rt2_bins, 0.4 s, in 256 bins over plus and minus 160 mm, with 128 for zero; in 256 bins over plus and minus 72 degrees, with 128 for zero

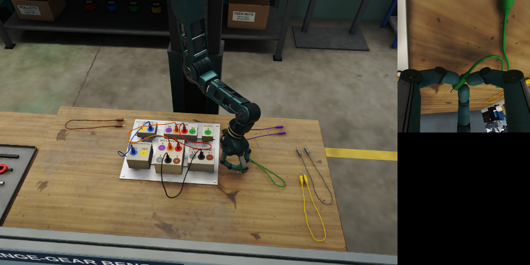R 366 233 874, 29 31 -91, 0 95 32, 12, tips 0 -17 136, 12 7 135, -10 6 135. Base. Camera 1019 159 1866, -63 -8 -77, -13 99 0

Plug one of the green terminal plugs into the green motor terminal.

0 152 140 122 102 137 172 255 128 128 128 128 128 128 128 128 128 128 128 128
